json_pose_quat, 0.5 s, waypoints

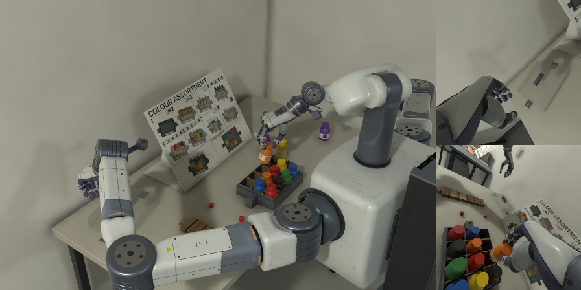R 520 -191 925, 13 19 -97, 48 84 23, 22, tips 15 26 124, 24 62 126, 6 63 125, -10 43 56, -22 42 51. L 615 370 972, 0 0 -100, -100 0 0, 30, tips 15 -24 124, 21 -69 126, 4 -69 125, -12 -70 122, -28 -72 109. Base. Camera -392 857 1833, 62 -56 -55, -68 -73 -2
{"right": {"position": [0.520, -0.191, 0.925], "rotation": [0.038, 0.257, 0.960, 0.108], "gripper": 0.022, "thumb": [0.015, 0.026, 0.124], "index": [0.024, 0.062, 0.126], "middle": [0.006, 0.063, 0.125], "ring": [-0.010, 0.043, 0.056], "little": [-0.022, 0.042, 0.051]}, "left": {"position": [0.615, 0.370, 0.972], "rotation": [0.000, 0.707, -0.707, 0.000], "gripper": 0.030, "thumb": [0.015, -0.024, 0.124], "index": [0.021, -0.069, 0.126], "middle": [0.004, -0.069, 0.125], "ring": [-0.012, -0.070, 0.122], "little": [-0.028, -0.072, 0.109]}, "base": [0.000, 0.000, 0.000]}

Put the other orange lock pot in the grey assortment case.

{"right": {"position": [0.524, -0.188, 0.889], "rotation": [0.029, 0.258, 0.959, 0.113], "gripper": 0.007, "thumb": [0.017, 0.041, 0.121], "index": [0.023, 0.053, 0.123], "middle": [0.006, 0.059, 0.123], "little": [-0.021, 0.041, 0.051]}, "left": {"position": [0.616, 0.370, 0.971], "little": [-0.027, -0.072, 0.109]}}
